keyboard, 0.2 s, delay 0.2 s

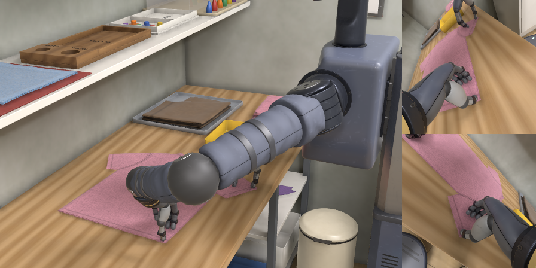R 119 782 1466, 0 100 0, -96 0 27, 41, tips 15 19 124, 21 75 126, 4 75 125, -12 76 122, -28 78 109. L -102 782 1208, 0 100 0, -32 0 -95, 42, tips 15 -18 124, 21 -75 125, 4 -75 125, -12 -76 122, -27 -78 110. Base. Camera 798, -1 39 92, 100 2 0

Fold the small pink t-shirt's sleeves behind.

R> x5 thumb 0 7 0 index 0 -4 0 middle 0 -6 0 ring 0 -5 0 little 0 -4 0 L> w1 x6 thumb 0 -5 0 index 0 5 0 middle 0 6 -1 ring 0 5 0 little 0 3 0
